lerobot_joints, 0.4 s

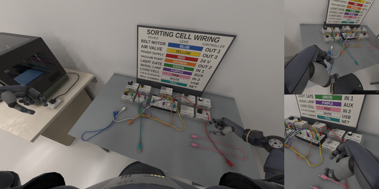R joints -29 24 42 117 79 -73 -3, 340 -378 946, 9 62 -78, 99 -12 2, 15, tips 15 25 124, 16 68 125, 7 43 74, -10 40 66, -22 39 59. L joints 49 106 -58 101 148 -73 -15, 341 411 1156, -41 -64 -65, -91 35 22, 17, tips 15 -25 124, 15 -70 126, 6 -43 74, -10 -40 66, -21 -39 60. Torso joints 790. Base. Head 0 50. Camera 126 0 1496, 64 0 -77, 0 -100 0
{"right_j1.pos": -28.5, "right_j2.pos": 23.8, "right_j3.pos": 42.3, "right_j4.pos": 116.6, "right_j5.pos": 79.5, "right_j6.pos": -73.5, "right_j7.pos": -3.3, "right_grip.pos": 16, "right_thumb_x.pos": 15.2, "right_thumb_y.pos": 25.0, "right_thumb_z.pos": 124.5, "right_index_x.pos": 15.5, "right_index_y.pos": 67.7, "right_index_z.pos": 125.2, "right_middle_x.pos": 6.5, "right_middle_y.pos": 43.2, "right_middle_z.pos": 74.5, "right_ring_x.pos": -9.8, "right_ring_y.pos": 39.9, "right_ring_z.pos": 66.1, "right_little_x.pos": -21.6, "right_little_y.pos": 39.3, "right_little_z.pos": 59.2, "left_j1.pos": 49.3, "left_j2.pos": 105.5, "left_j3.pos": -58.3, "left_j4.pos": 100.5, "left_j5.pos": 148.3, "left_j6.pos": -73.1, "left_j7.pos": -14.6, "left_grip.pos": 18, "left_thumb_x.pos": 14.9, "left_thumb_y.pos": -24.9, "left_thumb_z.pos": 124.2, "left_index_x.pos": 15.1, "left_index_y.pos": -70.0, "left_index_z.pos": 126.0, "left_middle_x.pos": 6.3, "left_middle_y.pos": -43.4, "left_middle_z.pos": 74.0, "left_ring_x.pos": -9.6, "left_ring_y.pos": -39.9, "left_ring_z.pos": 65.8, "left_little_x.pos": -21.5, "left_little_y.pos": -39.2, "left_little_z.pos": 59.6, "t1.pos": 789.8, "forward.pos": 0.0, "left.pos": 0.0, "turn_left.pos": 0.0, "pan.pos": 0.0, "tilt.pos": 50.5}

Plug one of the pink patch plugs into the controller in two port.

{"right_j1.pos": -29.8, "right_j2.pos": 22.7, "right_j3.pos": 43.9, "right_j4.pos": 116.7, "right_j5.pos": 78.2, "right_j6.pos": -73.8, "right_j7.pos": -3.1, "right_grip.pos": 16, "right_thumb_x.pos": 15.5, "right_thumb_y.pos": 25.2, "right_thumb_z.pos": 124.5, "right_index_x.pos": 15.4, "right_index_y.pos": 67.8, "right_index_z.pos": 125.2, "right_middle_x.pos": 6.5, "right_middle_y.pos": 43.2, "right_middle_z.pos": 74.5, "right_ring_x.pos": -9.8, "right_ring_y.pos": 39.9, "right_ring_z.pos": 66.1, "right_little_x.pos": -21.5, "right_little_y.pos": 39.3, "right_little_z.pos": 59.3, "left_j1.pos": 49.2, "left_j2.pos": 105.5, "left_j3.pos": -58.3, "left_j4.pos": 100.5, "left_j5.pos": 148.3, "left_j6.pos": -73.0, "left_j7.pos": -14.6, "left_grip.pos": 17, "left_thumb_x.pos": 14.6, "left_thumb_y.pos": -24.8, "left_thumb_z.pos": 124.2, "left_index_x.pos": 15.1, "left_index_y.pos": -69.7, "left_index_z.pos": 125.7, "left_middle_x.pos": 6.2, "left_middle_y.pos": -43.7, "left_middle_z.pos": 74.0, "left_ring_x.pos": -9.6, "left_ring_y.pos": -39.9, "left_ring_z.pos": 65.9, "left_little_x.pos": -21.2, "left_little_y.pos": -39.3, "left_little_z.pos": 59.7, "t1.pos": 790.3, "forward.pos": 0.0, "left.pos": 0.0, "turn_left.pos": 0.0, "pan.pos": 0.0, "tilt.pos": 50.5}
